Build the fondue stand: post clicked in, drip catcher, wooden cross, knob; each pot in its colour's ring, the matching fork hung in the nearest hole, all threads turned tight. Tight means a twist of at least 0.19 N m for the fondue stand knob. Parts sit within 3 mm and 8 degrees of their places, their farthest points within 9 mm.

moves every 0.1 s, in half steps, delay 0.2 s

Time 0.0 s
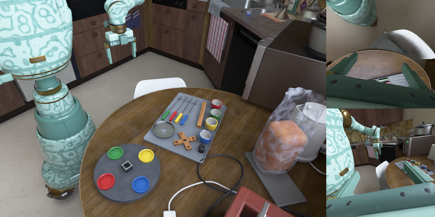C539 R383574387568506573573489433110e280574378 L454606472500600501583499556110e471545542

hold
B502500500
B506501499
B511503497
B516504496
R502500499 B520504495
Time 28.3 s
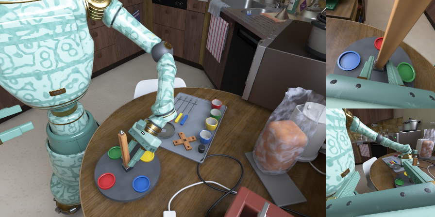C539 R403595360572506569570489429110e299594355 L471645357442563448434501575033e499589454

L529476531497512485500
L531480535496518476500
L529486536497522471500
L525490534497522471500
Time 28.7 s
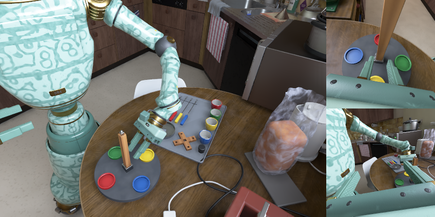C539 R403595360572506569570489429110e299594355 L476640363445567451439508579033e503585459

L524494532497522471500
L521496531498522472500
L521496531496520473481
L523494533495520472500
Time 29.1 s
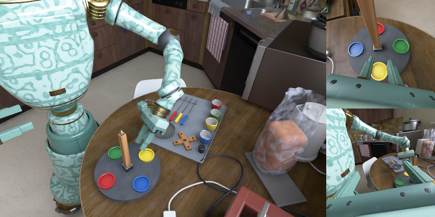C539 R403595360572506569570489429110e299594355 L482638370454578458457522588033e506580463

L524496535497522471500
L524496535497522471500
L524498535495522472500
L524498535496522473500
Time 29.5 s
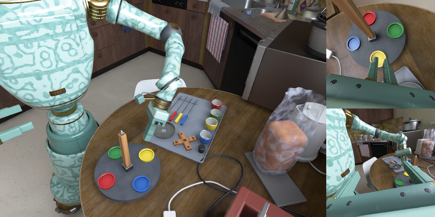C539 R403595360572506569570489429110e299594355 L487638378465586462478532592014e508575468

L524498535498520472500
L524498535497520471500
L524498535497522471500
L524498535497522471500
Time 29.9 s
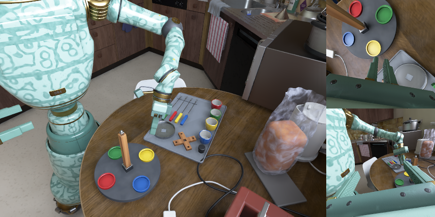C539 R403595360572506569570489429110e299594355 L492637386479591465501536593014e509572474

L524500535495520472500
L525500536495520472500
L526500538497522471500
L528500537497522471500
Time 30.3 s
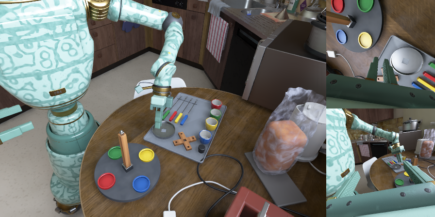C539 R403595360572506569570489429110e299594355 L498637393494593464524536590014e510568481

L526500535496520473500
L525500536495520472500
L524504535497522471500
L523504530497522471500
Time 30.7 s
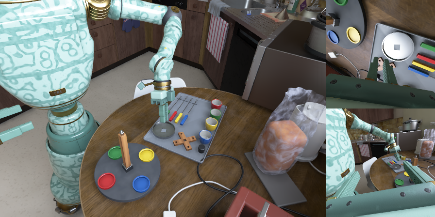C539 R403595360572506569570489429110e299594355 L504637402509592462546530583014e509564489

L522504529497520471500
L518506526495520472500
L517508522495520472500
L517512522497522471500
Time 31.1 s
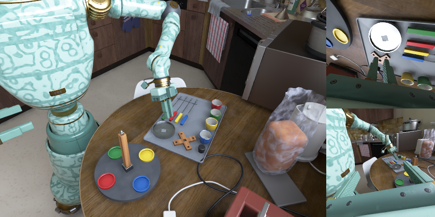C539 R403595360572506569570489429110e299594355 L509638408523588457565519573014e508560495

L515518519497522471500
L513526515495520472500
L508526509495516479500
L503522505498508489500
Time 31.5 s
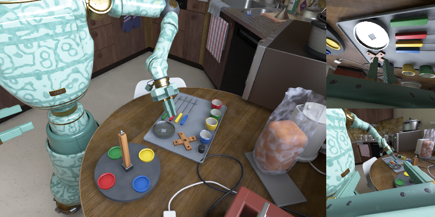C539 R403595360572506569570489429110e299594355 L513642413534580451579504561014e507559499

L502514503
L500506500
hold
hold
